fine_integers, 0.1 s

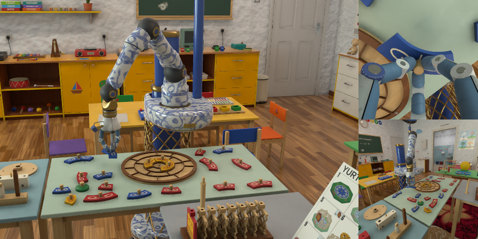R 325 -345 823, 0 0 -100, -99 -16 0, 9, tips 0 -12 146, 11 7 146, -10 6 146. Base. Camera 1965 -417 1480, -93 21 -31, 22 98 1
32485,-34531,82264,23940,-20281,-37,877,0,-1217,14629,1106,664,14631,-1047,605,14588,0,0,0

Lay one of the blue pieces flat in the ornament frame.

33743,-32914,82590,27632,-14852,-4,0,0,-117,14029,-194,-136,13831,153,-95,13888,-15,-4,-2
